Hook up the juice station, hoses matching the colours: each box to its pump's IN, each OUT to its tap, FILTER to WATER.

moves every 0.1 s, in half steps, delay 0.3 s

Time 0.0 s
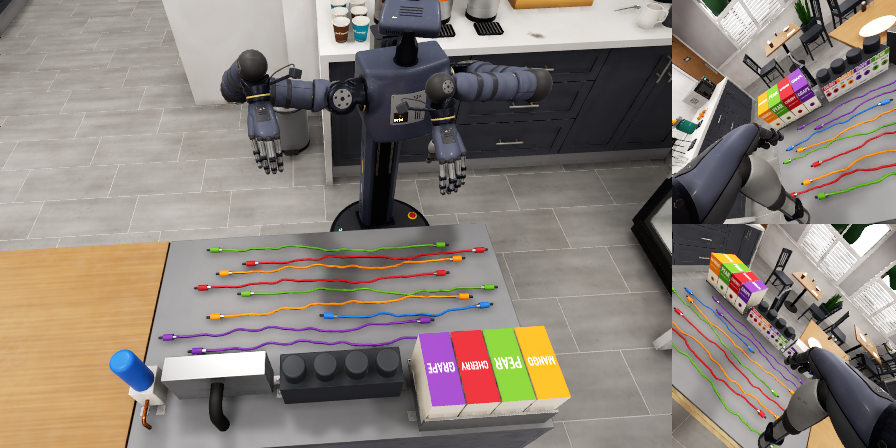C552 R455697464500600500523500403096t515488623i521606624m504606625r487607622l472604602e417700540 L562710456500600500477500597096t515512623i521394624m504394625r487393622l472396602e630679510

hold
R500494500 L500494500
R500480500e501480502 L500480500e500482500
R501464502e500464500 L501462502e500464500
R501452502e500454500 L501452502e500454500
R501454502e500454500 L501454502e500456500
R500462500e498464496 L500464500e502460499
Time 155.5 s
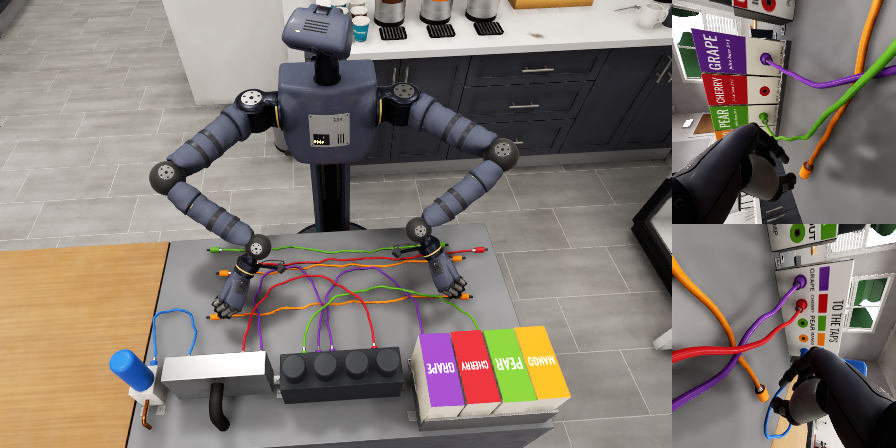C552 R411786396430571494509500400007t515531625i515562625m507543574r490540566l479539560e379716460 L583785412569573498503500600006t515468624i515438625m507457574r490460566l479461559e611714479

R497520499 L507532501500500529500
L504530500499500518500
L503522501
L502510499
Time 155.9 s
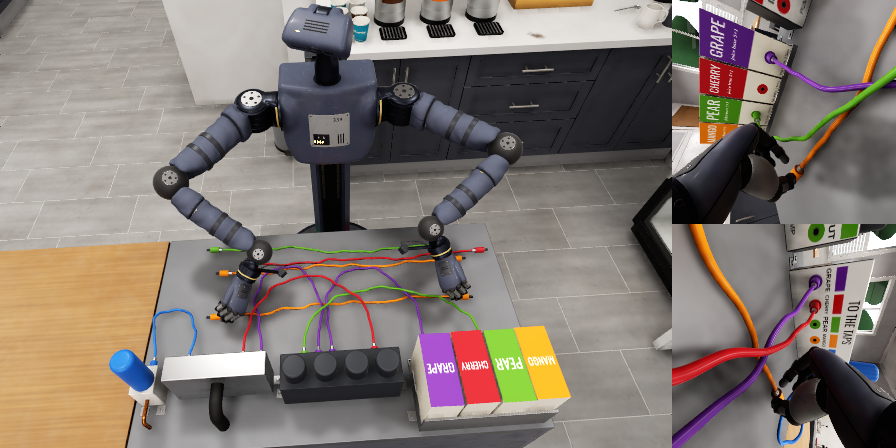C552 R411794397430571493511500401007t515531625i515562625m507543574r490540566l479539560e380719459 L584790412552585499503500600006t515468624i515438625m507457574r490460566l479461559e615715486

hold
hold
hold
Rt500506500i501496501 Lt500496500i500505500
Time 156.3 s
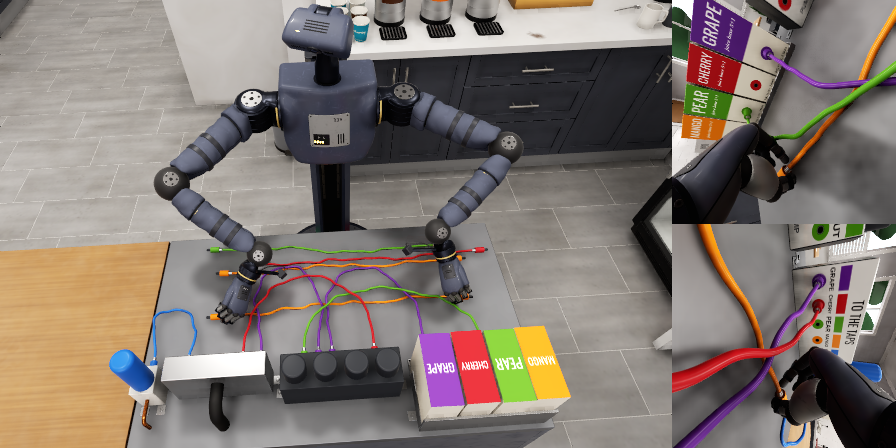C552 R411795396430571493511500401007t515531625i515562625m507543574r490540566l479539560e380720459 L584795412545589499503500600006t515468624i515438625m507457574r490460566l479461559e616716488

hold
Rt500506500i501495500 Lt500496500i500505500
Rt500506500i501493500 Lt500495500i501506500
Rt500502499i500496499 Li500503500
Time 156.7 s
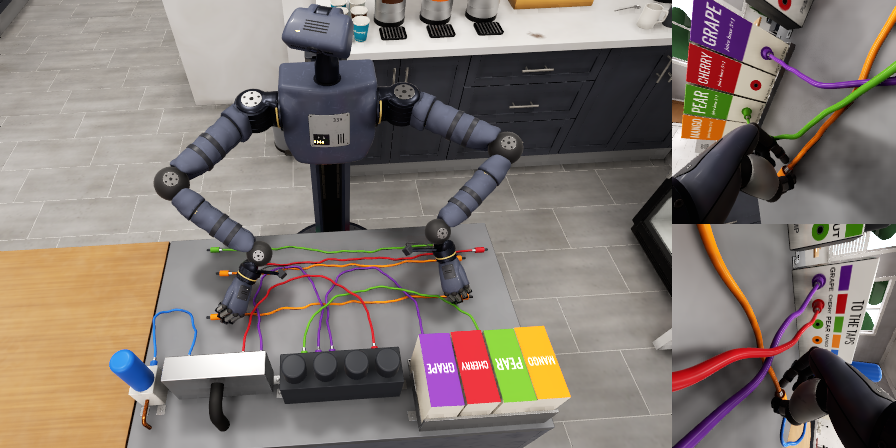C552 R411795396430571492511500401005t515532625i515562626m507543574r490540566l479539560e380720459 L584795412545589499503500600005t515468624i515439626m507457574r490460566l479461559e616716488

Rt502523491i504476490m500500499r500500498l500500499 Lt500499499i500503499
Rt506544476i509455473m500500497r500500497l500500497 Lt502477491i504524490m500500499r500500499l500500499
Rt509555462i513448457l501500497 Lt505459478i509541475m500500497r500500497l500500497
Ri513448458m500500497r500500497 Lt507454471i510546467
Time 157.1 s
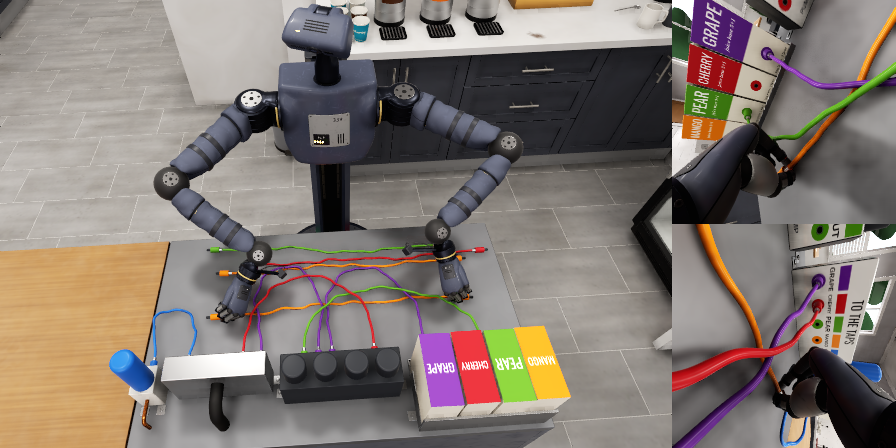C552 R411795396430571492511500401000t515537625i516558627m507543574r490540566l479539560e380720459 L584794412545589499503500600000t515464625i516443627m507457574r490460566l479461559e616716488

R500502500m500500497r500500497l501501497 Lt505460478i508540475m500500497r500500497l501500497
Rt509548464i514444457m500500497r500500497 Lt504468484i506534481m500500497r500500497
Rt509545465m500500497r500500497l500500498 Lt503474489i505528487m500500497l501499498
Rm500500497r500500497l500500498 Lm500500497r500500497l500500498
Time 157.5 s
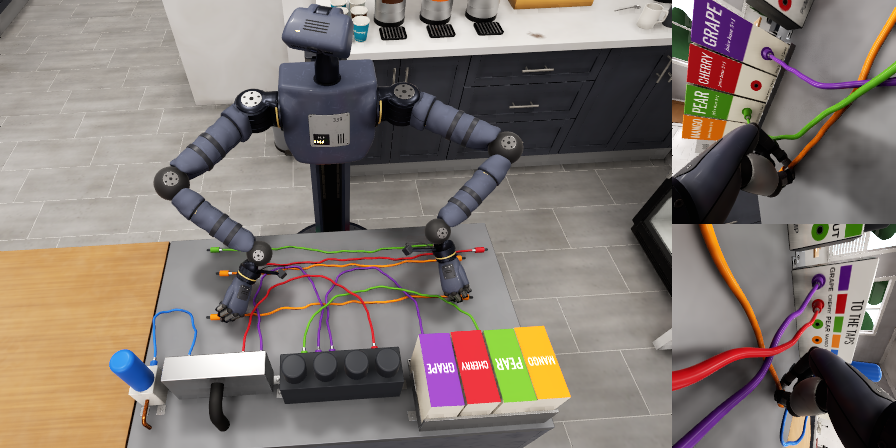C552 R411795397430571492511500401000t515543624i515560627m507543571r490540563l479539557e380720459 L584794412545589499503500600000t515462624i516445626m507457571r490460564l479461557e616716488

Lm500500497l500500498
R500492500t509543466m500500497r499501498l500501498 L500494500503500501500t503473488i505529486m500500497r500499497l500500498e497490495
R501478502504500500500 L501480502509500500500
R498464505512500501500 L500466504515500500500m500499497r500499498l500499498
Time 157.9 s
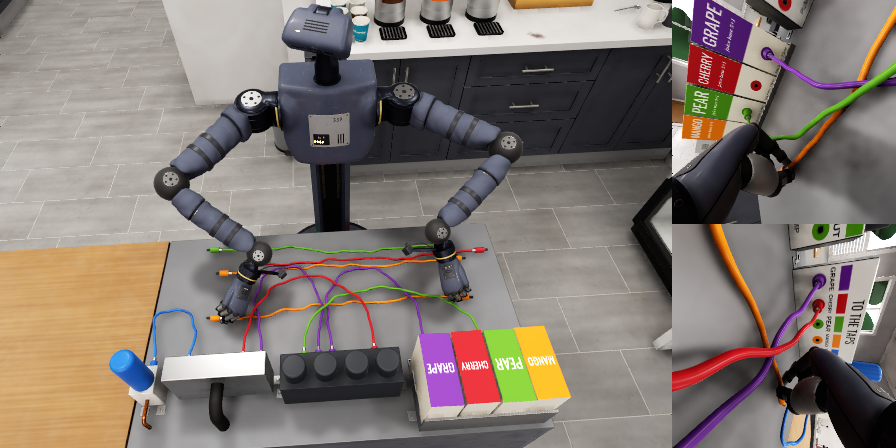C552 R411795397430571492511500401000t514548622i515564627m507543567r491540559l479539554e380720459 L584794412545589499503500600000t515463624i516445626m507457568r490460560l479460554e616716488

R498454514519498502500m500501498r500501499l500501499e494466501 L499456512522500499500
R499462516516498501500 L499460512520500500500r499499499l500499499
R500480509509500500500 L501478506511500499500t504470486i506531484m500499499l500499499
Rr500502499 Lt503470487r500499499
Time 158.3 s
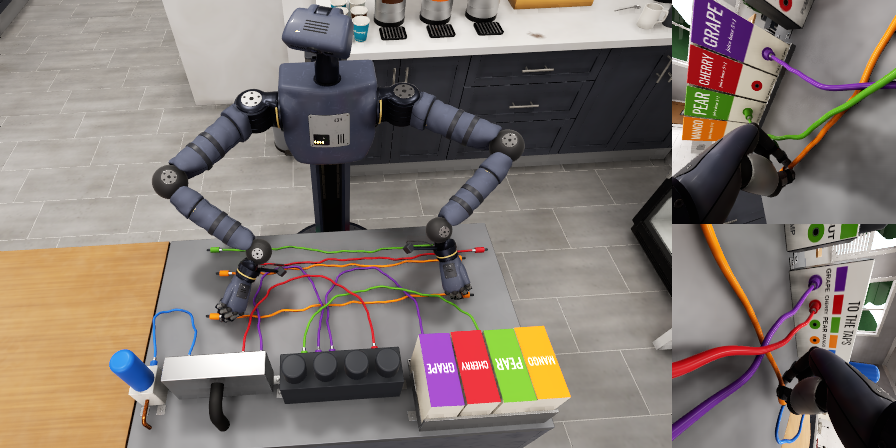C552 R411791397429571495511504401000t514548622i515565627m507543564r490541557l479540552e379718460 L584791412545589504503494600000t515463624i516445626m507456564r490459558l479460552e616713487

Lt503472488i505528486r500499499
Lr500499499
R498490514507498501500t509540469i514441460m500501500 L500490513508500498500t503474489i505527487
R496474539520496504500t508539472i513442463 L497474537523502498500t503475490i505526488
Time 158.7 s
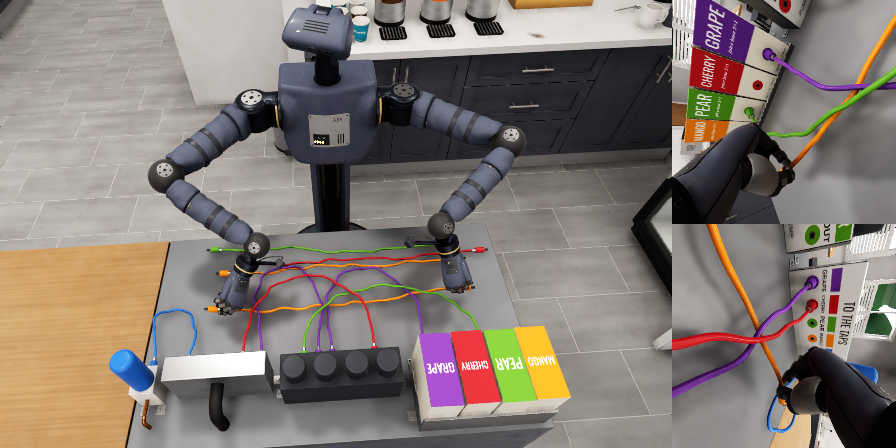C552 R411786399429570500512512401000t514548622i515565627m507545563r490542556l478541551e378714460 L584786414545588512503485599000t515463624i516445626m507455563r490458556l478458551e616710487

R493464565531494505500t508538473i513443464 L496466559535502499500t503473489i505528487
R494470587536492506500t507537475i512444466 L496470577538502500500t503469486i506531484
R492480598536492506500t507536475i512444467e473480523 L495480590537502498500t504466483i507535481e510484517
R493488604536494506500e478484523 L496488597536502497500t505462480i508538477e508486518
